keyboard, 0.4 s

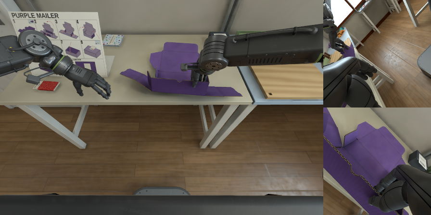R 130 413 396, 0 99 -14, 1 14 99, 0, tips 13 34 104, 18 44 106, 4 44 104, -10 42 103, -24 41 92. L -245 397 326, 2 100 0, -99 2 12, 81, tips 13 10 103, 18 -89 104, 3 -89 106, -10 -89 102, -24 -87 86. Base. Head 0 55. Camera 1373, 0 83 56, 100 0 0

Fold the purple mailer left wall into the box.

R> a29 f22 s18 i6 thumb 1 2 -2 index 0 -3 -3 middle 0 -1 -1 little 0 -1 0
